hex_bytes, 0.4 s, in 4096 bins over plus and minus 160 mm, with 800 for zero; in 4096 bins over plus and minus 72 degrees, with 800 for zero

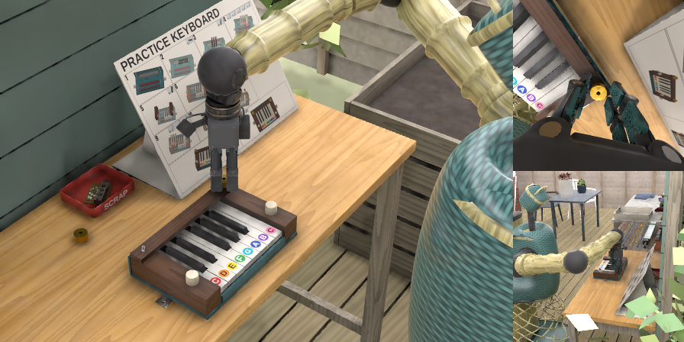R -61 966 1248, -1 100 0, -4 0 100, 34. Camera 1049, 0 61 79, 100 0 0

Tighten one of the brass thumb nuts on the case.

8008077FE7FF800781FED
